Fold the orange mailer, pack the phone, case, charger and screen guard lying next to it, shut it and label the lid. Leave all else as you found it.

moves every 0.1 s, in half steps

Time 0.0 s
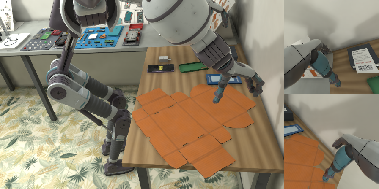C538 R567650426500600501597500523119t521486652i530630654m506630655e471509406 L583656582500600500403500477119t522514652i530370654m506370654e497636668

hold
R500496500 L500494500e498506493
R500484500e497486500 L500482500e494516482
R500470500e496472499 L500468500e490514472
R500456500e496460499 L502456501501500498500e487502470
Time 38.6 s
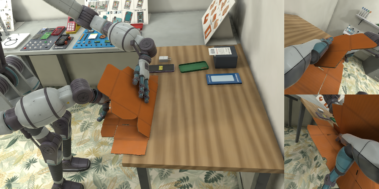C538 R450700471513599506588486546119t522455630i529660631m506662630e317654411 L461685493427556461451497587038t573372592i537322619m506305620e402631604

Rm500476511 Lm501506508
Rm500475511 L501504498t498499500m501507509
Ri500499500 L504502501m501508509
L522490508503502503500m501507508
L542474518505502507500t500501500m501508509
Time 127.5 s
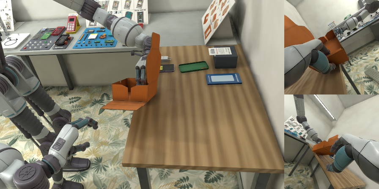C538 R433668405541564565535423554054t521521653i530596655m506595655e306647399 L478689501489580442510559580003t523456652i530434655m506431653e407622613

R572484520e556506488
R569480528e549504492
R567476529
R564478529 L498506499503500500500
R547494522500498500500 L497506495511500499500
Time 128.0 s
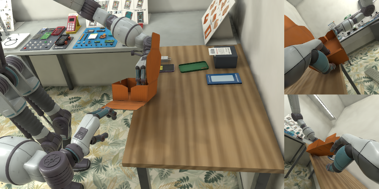C538 R450663412540564565535423554054t521521653i530596655m506595655e320648397 L478689501489581442510559580003t523456652i530434655m506431653e407622613

R528506514500494500500 L494504489521498497500
R512518505 L492502485528498495500e525462519
R505522504 L492504482529498494500e531458516
R502526504 L493504483529500494500
R503524505498498499500 L493504486531500495500
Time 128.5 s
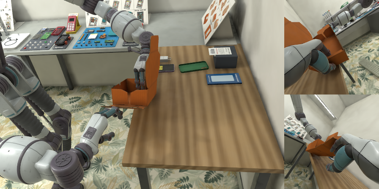C538 R454666414539564566533423555054t521521653i530596655m505595655e325649398 L477689499493592460511540591003t523457652i530435654m506432653e413613617

R505524507m501501500 L493506486530500496500t506469488m501506498
R508522509500496500500m501501499 L493506486528500495500
R506522511 L495508488529502494500
R507518514500496500500 L493508486531502495500t506466486m500504498e547454482
R510516516497494500500 L493508486531500495500e547454477
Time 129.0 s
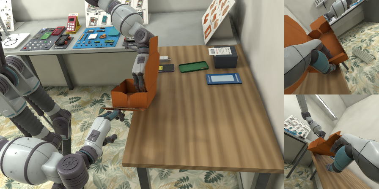C538 R455672417537564567531423556055t521521653i530596655m506596654e328650400 L477689497497599484512516598004t523460653i530437654m507434652e423602616

R511510520497494500500 L495510488531500495500e545458473
R513502522499494502500m499501501 L496510489531500495500i498525487m500502499e542462467
R510500522500494500500 L496510489531502495500e541466462
R511494520500492500500 L495512488531502495500e540470457
R511496520500492500500 L495514488528500495500e535474456
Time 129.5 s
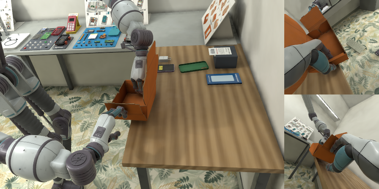C538 R458673422533564569528423558054t521521653i530595655m506596655e332650400 L476689495502600509513491599004t523460653i530437654m506434652e433592608

R508496512 L497514492520500496500
Rm500499500
Rm500499500
hold
hold
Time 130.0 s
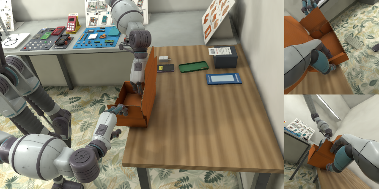C538 R458672424532564570527423558054t521521653i530595655m506596655e333650400 L476689495503599517512483598004t523460653i530437654m506434652e436590604

R515496526500490500500i500502500
R526492549500480500500 L500512503502500501500
R533490560500474500500
R528498556497474503500
R522504551489478504500
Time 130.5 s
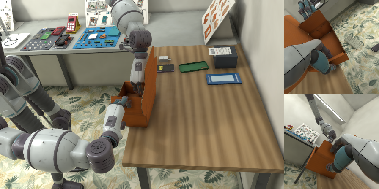C538 R463671434520564574517423562054t521521653i530595654m506595655e345649400 L476689495503598517512483598004t523460653i530437654m506434652e436590604

R519506545479484506500
R513508537471492506500 Lt506465485m500502500
R508510531465496507500i501502500
R504516522462500507500i501500500m500502500
R504518517462500507500i500499500
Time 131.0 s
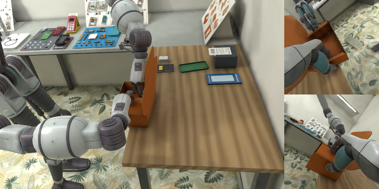C538 R465674442511582557516442580054t521521653i530597654m506594654e350646396 L476689495503598517512483598004t523459653i530437654m506433653e436590604

R504526511464500508500
R503528508466500505500m501502501
R503522505478500504500
hold
hold
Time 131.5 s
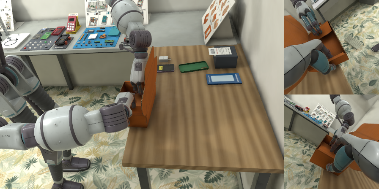C538 R465679443507593537518463591055t521521653i530596655m507597655e352643392 L476689495503599517512483598004t523459653i530437654m506433653e436590604

R501500498m499499500
hold
R503504503497500500500t500504500i500497500m499500500
R503508508494500500500t500505500i500495500
R502510513492500501500t500505500i499500500
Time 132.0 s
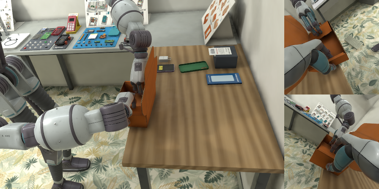C538 R466679444507593535518464592052t521523653i530593655m505597655e352643392 L476689495503598517512483598004t523459653i530437654m506433653e436590604

R502510513490500502500t500504500i500502500
R502510510490500502500t500500499i500499500m500499500
R503510505492500503500t501505499i500494499m500497499
R503512503492500503500 L499512502
R503512500492500501500t501507500i500496500
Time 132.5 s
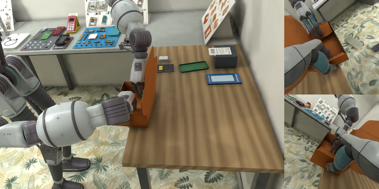C538 R466681445505596528518472594049t521524653i530592654m505595654e353643391 L476689495503598517512483598004t523459653i530437654m506433653e436590604

R500512500492500501500
R500510500493500502500
R501510498493500502500
R501512498493500502500
R501512498492500501500t500505499i500496499m500498500
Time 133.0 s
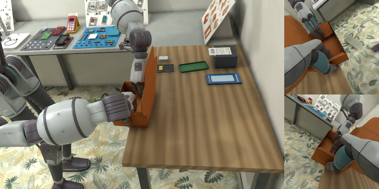C538 R465683444504598521519478596044t522528653i530590654m505594654e354642390 L476689495503598517512483598004t523459653i530437654m506433653e436590604

R501510498490500502500
R501510498490500502500 Lt507465485m500501500
R501510498493500502500
R500510497493500502500i500497500
R501510496493500502500m500499500
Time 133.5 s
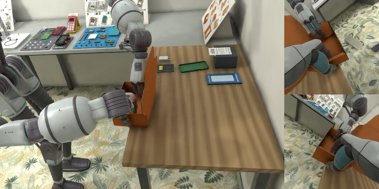C538 R465685444503599514519485597039t522530652i530588654m506593654e355641389 L476689495503598517512483598004t523459653i530437654m506433653e436590604

R501510496490500502500
R501512496490500502500t500502500
R500510497492500501500t500502500i500498500m500499500
R500510497493500502500
R501508496493500502500t500502500m500499500
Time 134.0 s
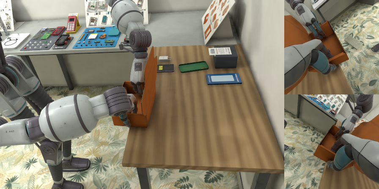C538 R465687443501600507519493598035t522533652i530587654m506591654e356640389 L476689495503599517512483598004t523459653i530437654m506433653e436590604

R503506497494500500500i500497500m500499500
R501504498497500500500m500499500
Rt500501500i500497500m500499500
R501502498t500502500i500497500m500498500 L501502498500500500500
Rt500503499i500496499m500498500
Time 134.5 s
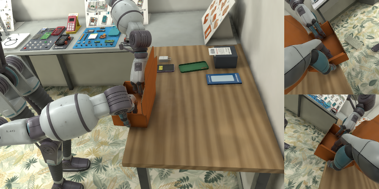C538 R465687443501600505519495598032t522535652i530585654m506590654e356640388 L476689495503599517512483598004t523459653i530436654m506433653e436590604

Rt500504499i500495499m500497500
R500500500t500505499i500495499
Rt500505499i500495499m500498500
Rt500507499i500494499m500498500
R500502500t500508499i500494499m500498500 L500506503
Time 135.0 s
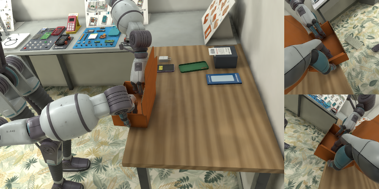C538 R465687442501600505519495598027t522537652i530583654m506586654e356640388 L476689494503599517512483598004t523459653i530436654m506433653e436590604

R501504498497500500500t500509498i500493499m500498500 L499510504503502500500
R501508498493500502500t501510498i500492499m500497500 L499512504
R501508498490500502500t501510497i500491498m500497499
Rt501511497i500490498m500497499
R500510497t501513496i499489497m500497499
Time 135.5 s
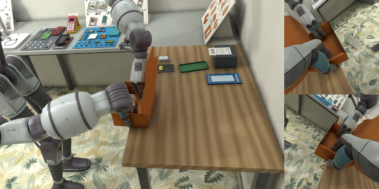C538 R466687442500600501519499598022t522540652i530581654m506583653e358640388 L476689495503598517512483598004t523459653i530436654m506433653e436590604

Ri499488497
R500508497t501514496m500497499
hold
R500508497500498500500t502516495i500486496m500496499
R500506494506498500500
R499506492513500498500t502518494i500486496
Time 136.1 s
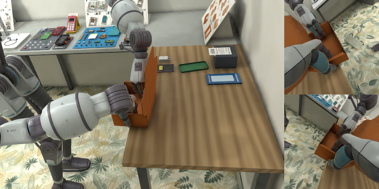C538 R465687442501600504519496598020t522540652i530580654m505581653e357640388 L476689495503598517512483598004t523459653i530436654m506433653e436590604

R499504492515500497500t502519494i500485496
R499502492517500496500
R501502493517500496500t502519494i500483495m501495498
R500500494517500496500t502519494i499481494m501494498
R500498494517500496500
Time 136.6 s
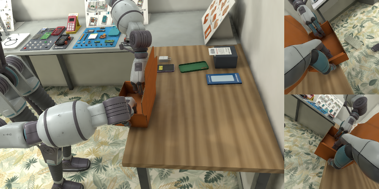C538 R465687441504598518518481596016t522544651i530580654m506581653e354641389 L476689495503598517512482598004t523459653i530436654m506433653e436590604

R500498494515500497500t502520493i499480493m500493498
Rt502520493i500481494m500494498
Rt503520493i500481494m500495499
Rt503520492m500495499
Rt503521492i500485495m500496500
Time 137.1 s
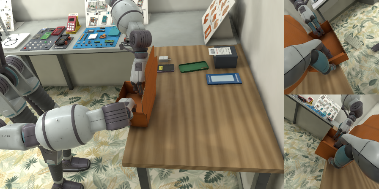C538 R465687440505597523519476595005t522548650i529572653m506574652e352642389 L476689495503598517512482598004t523459653i530436654m506433653e436590604

Rt503523491i500484494m500496499
Rt503524490i500482493m500495498
R500502506493500502500t503526489i499481492m500494497
R502504507480500504500t503527489i499480492
R502504510471500506500
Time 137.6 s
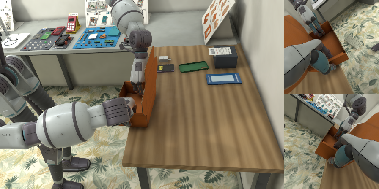C538 R465687440503599515519485597004t522548651i529572653m506573652e353641388 L476689495503598517512482598004t523459653i530436654m506433653e436590604

R502504510468500507500 Lt507464485i498526486m500501500
R502506510468500507500
R503508508468500507500t504528487
R502510507468498507500
R502512507468498507500
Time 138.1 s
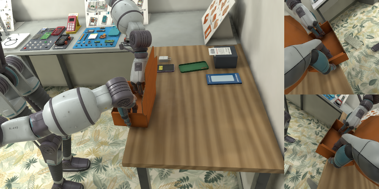C538 R465687441498599488519512597004t522547652i529571653m506572651e360638387 L476689495503598517512482598004t523459653i530436654m506432654e436590604

R502512504478500504500
R502512501487500502500
hold
hold
R510508501510500498500 L509506508490500502500
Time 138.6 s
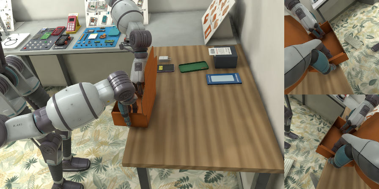C538 R465687441497598481519519596004t522546652i529570653m506571650e363637387 L476689495503598517512483598004t523459653i530436654m506432654e436590604

R521506503521498497500 L521502513480500504500
R532502506525498495500t504531486i500483494m500497500 L534498519478498504500
R540500508524498494500 L541494517479498503500
R548502512517498496500 L547494517485498503500
R552502516508496499500 L545498515492498501500
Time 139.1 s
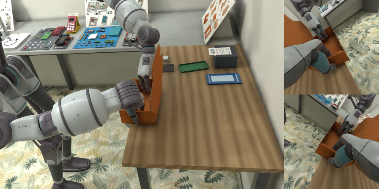C538 R475687444500600500518500598004t522547652i529571654m506572652e366638390 L485688499500600501511499599004t523458653i530436654m506432654e431594609

R555502519503496500500 L546500514497498500500e505498488
R555502519500496500500 L548502515500496500500
R555502519 L549500514
R555502519498496499500 L546502514500498500500
R554502520 L546500514500498500500
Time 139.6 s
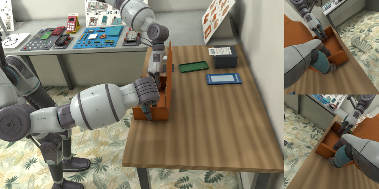C538 R489687448500600500514500599004t522547652i529571654m506572652e380636397 L497688503500600500509500600004t523458653i530435654m506432654e433594606

R552502519 L545500512
R534502513500498500500 L529500506500498500500
Rt503530487i501482492m501495498 L510502501
hold
Lm500503499
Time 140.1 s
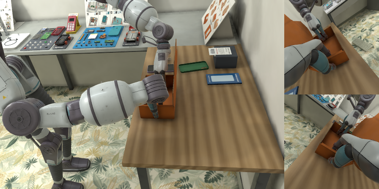C538 R495687450500600501514499599003t523547652i531570654m506571652e387634401 L502688505500600501507499600004t523458653i530436654m506432654e434595604

hold
R500502503t501516495i499491497m500498499 Lt504482494i499514494m500502499
Rt499500500i499500500m499500500 L501500498t500499500i500501500m500499500
R502500504t500499500i500501500m500501500 L501498498t500501500i500499500
R502500501 L501496498m500499500
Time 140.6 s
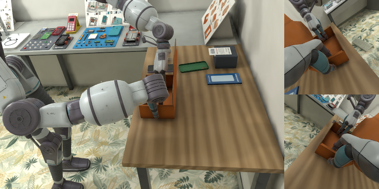C538 R495687450500600500513500599008t523544653i531572654m506572652e388634401 L503688505500600500507500600008t523461653i530434654m506431654e434595604

R502500501t500501499i500501500m500501500 L500498500t500500499i500499500m500499500
R500500500t500501499i500501500m500502500 L502498501i500499500m500498500
R502500501t500496499i500505500m500505500 L500500503t501503500i500495500m500494500
R503498500t499489500i500511500m500510501 L502498504t500506500i500483500m500490500
Rt499484501i499514501m500514502 Lt499510500m500488500
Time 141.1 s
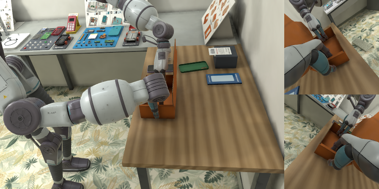C538 R496686450500600500513500599023t522537652i531580654m506580653e388634401 L503687505500600500507500600022t523465653i530423655m506423654e434595604

R500500500t499488501m500512502 L503500503t499510500i500486500m500488500
R500490500m500506501 L502490501t499507500i500492500m500491500e503488505
R500474500 L500472500t499502500e505478512
R501452498m500499501 L502446501i500498500e507468519
R500436500 L497430503t500499500e506464524
